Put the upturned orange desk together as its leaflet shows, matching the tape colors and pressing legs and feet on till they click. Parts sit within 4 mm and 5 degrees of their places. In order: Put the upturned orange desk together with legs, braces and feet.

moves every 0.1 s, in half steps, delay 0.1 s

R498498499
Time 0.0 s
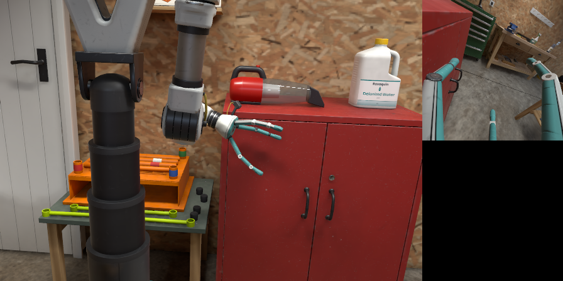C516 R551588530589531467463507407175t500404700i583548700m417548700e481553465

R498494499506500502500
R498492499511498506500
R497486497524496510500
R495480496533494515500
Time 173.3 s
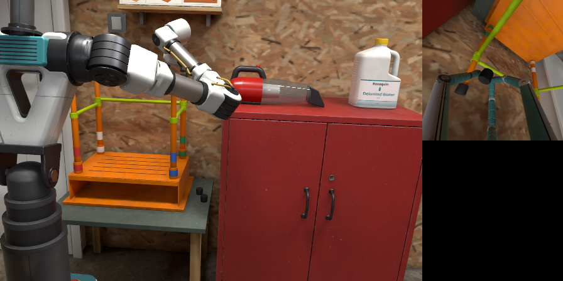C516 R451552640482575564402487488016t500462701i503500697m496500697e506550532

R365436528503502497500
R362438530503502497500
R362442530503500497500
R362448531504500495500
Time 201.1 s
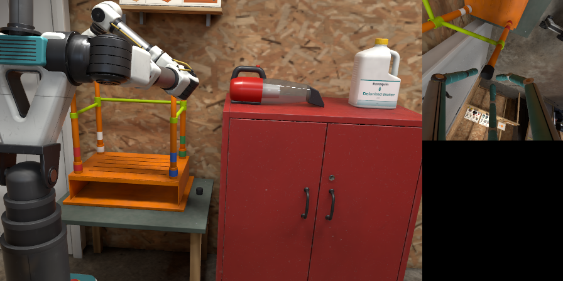C516 R362541599440578515473498404039t500453700i513508700m487508699e472541562

R557566478484514499500
R564596476479518500500
R569616474477520499500
R570622472477522499500
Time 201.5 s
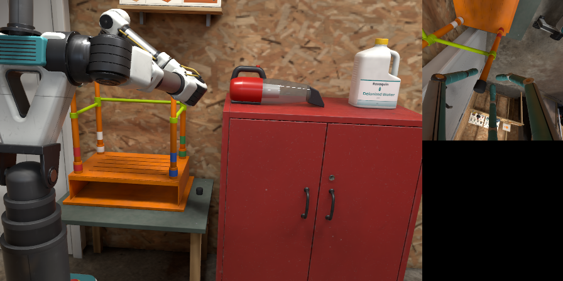C516 R371551596441580513465490407039t500453700i513508700m487508699e480546557

R570626472477520499500
R570626472477520499500
R570626472475520498500
R572626473475522498500
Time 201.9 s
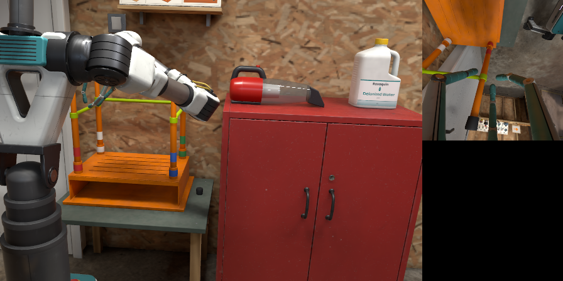C516 R383571592443581510455479413039t500453700i513508700m487508699e491556545

R572626473475522498500
R572626473477522499500
R574624473478522497500
R578620472480522498500
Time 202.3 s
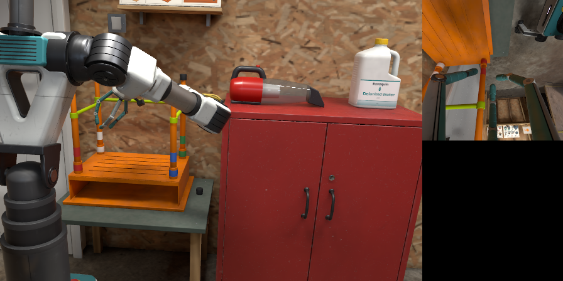C516 R394591587444582506446468422039t500453700i513508700m487508699e500563530

R586612475484524497500
R592602475487526496500
R600590475492528493500
R608580478497530491500
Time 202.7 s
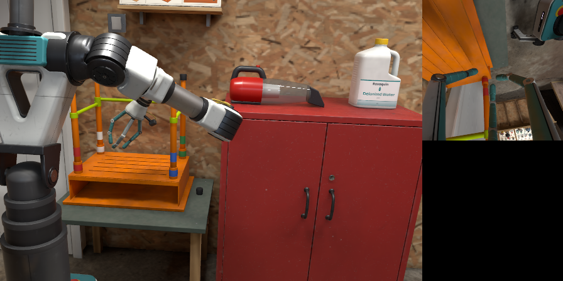C516 R408609584445584505436462433039t500453700i513508700m487508699e508565516

R616570478501532490500
R624560479504534487500
R630552481507536485500
R634548482509538484500
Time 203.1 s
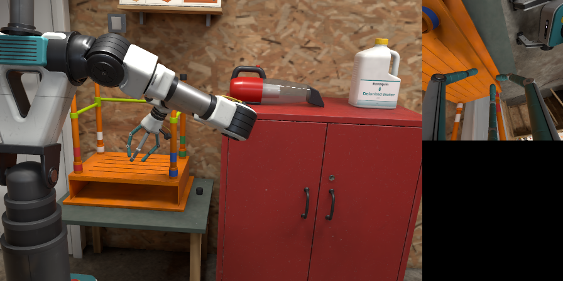C516 R427620581452586514423466446039t500453700i513508700m487508699e517560500

R634546482511538485500
R634544482511538485500
R633544484511536485500
R630544489511536485500
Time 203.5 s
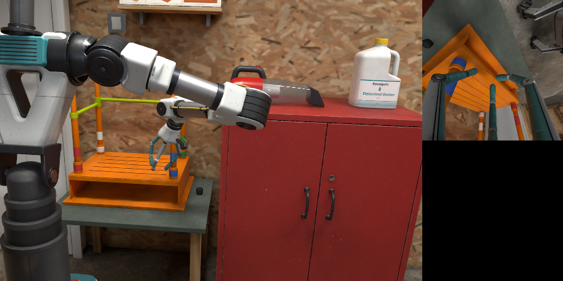C516 R446627580461588526412474459039t500453700i513508700m487508699e525548486

R621544501511532485500
R609544514513530485500
R595546532515526486500
R582546551514524488500
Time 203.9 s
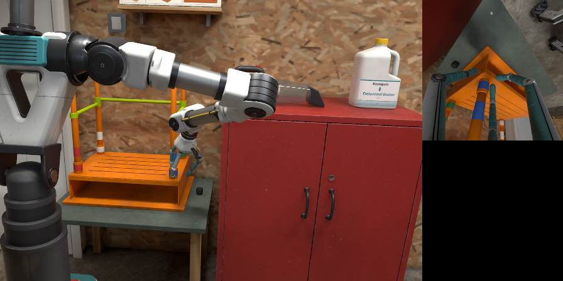C516 R469636581476589539404484476039t500453700i513508700m487508699e528538479

R565548573516518488500
R552546592518514489500
R539548609518510489500
R528546622520508490500
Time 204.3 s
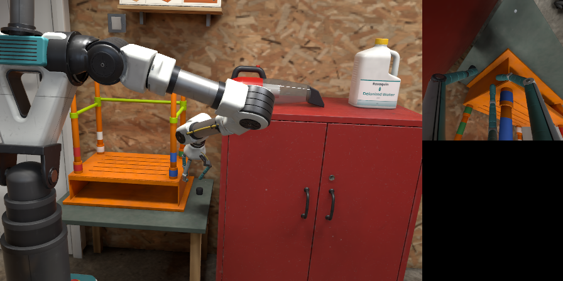C516 R480643593485586548402491485039t500453700i513508700m487508699e526546479

R521548631519506492500
R517548631519506492500
R515546618518504491500
R511546598515504492500
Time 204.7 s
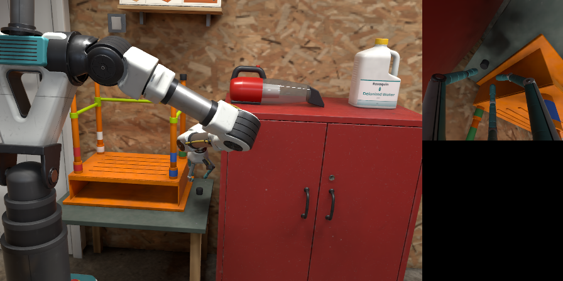C516 R484651614490582557401496487039t500453700i513508700m487508699e518563487

R506546567
R502544540
R498530518
hold
